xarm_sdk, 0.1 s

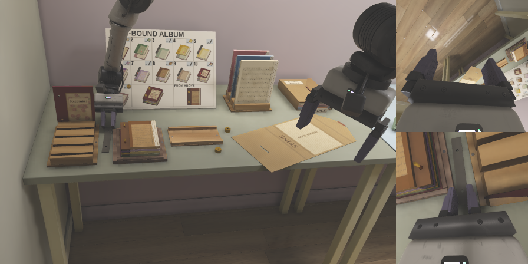R 207 -509 23, 61 41 -67, 56 -83 0, 21. L 473 183 389, 9 -14 -99, -24 -96 12, 94. Base. Camera 1021 177 693, -77 -33 -54, -45 89 9
right.set_servo_cartesian([207.3, -508.5, 22.8, 179.7, -47.7, 34.5])
right.set_gripper_position(191)
left.set_servo_cartesian([472.6, 182.8, 389.2, 173.2, -6.9, -12.9])
left.set_gripper_position(850)
base.move(0.0, 0.0, 0.0)

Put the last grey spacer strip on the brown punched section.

right.set_servo_cartesian([207.6, -509.1, 23.1, 179.6, -47.7, 34.5])
right.set_gripper_position(161)
left.set_servo_cartesian([472.7, 182.7, 389.2, 173.2, -6.9, -12.9])
